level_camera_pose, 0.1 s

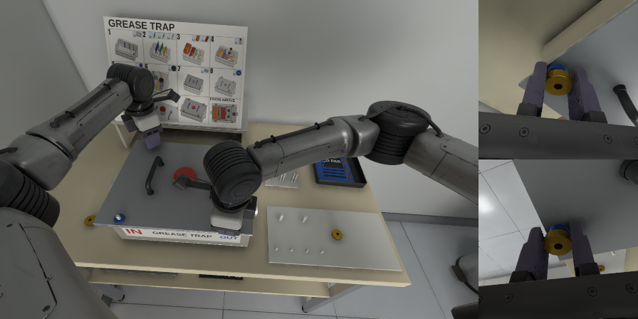R 3 437 209, 0 100 0, 15 0 99, 28. L -226 437 454, 0 100 0, 62 0 -79, 28. Base. Camera 615, 4 75 66, 100 -6 0
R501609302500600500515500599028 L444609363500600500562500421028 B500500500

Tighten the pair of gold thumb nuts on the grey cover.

R501609303500600500562500578000 L444609363500600500515500401000
